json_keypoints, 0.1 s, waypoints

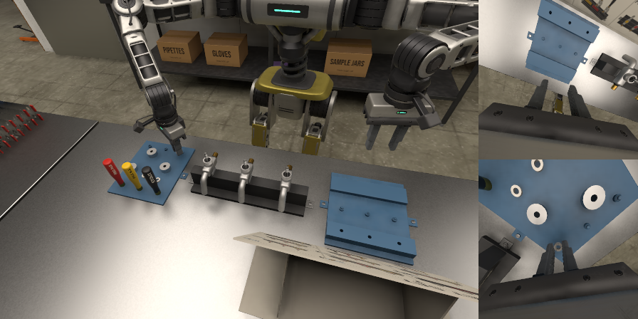R 428 -262 892, 0 0 -100, -47 -88 0, 16. L 378 313 1057, 0 0 -100, 29 -96 0, 40. Base. Camera 896 223 1498, -60 -33 -73, -41 91 -8
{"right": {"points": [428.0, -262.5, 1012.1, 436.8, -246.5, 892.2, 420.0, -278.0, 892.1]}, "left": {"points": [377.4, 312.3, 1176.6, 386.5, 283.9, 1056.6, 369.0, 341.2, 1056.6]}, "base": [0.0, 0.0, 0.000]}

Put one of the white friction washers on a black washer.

{"right": {"points": [433.3, -216.3, 1058.1, 438.0, -207.4, 938.1, 428.7, -225.1, 938.1]}, "left": {"points": [377.6, 312.8, 1177.4, 387.1, 284.0, 1057.5, 368.8, 341.1, 1057.3]}}
